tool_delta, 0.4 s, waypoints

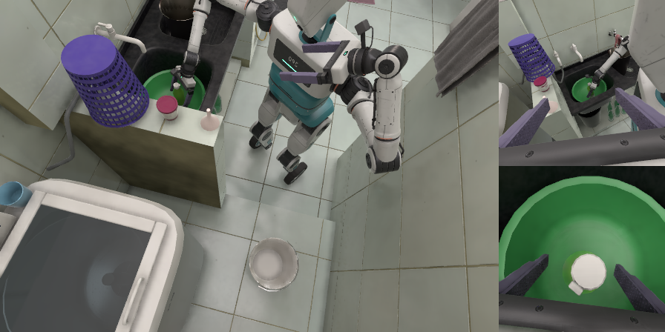R -297 1266 891, -36 91 -23, -55 0 84, 128. L 179 624 582, -73 52 43, 54 7 84, 128. Camera 2021, 6 93 37, 100 -7 0

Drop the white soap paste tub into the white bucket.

R574493373500491506500 L503489516501497497500
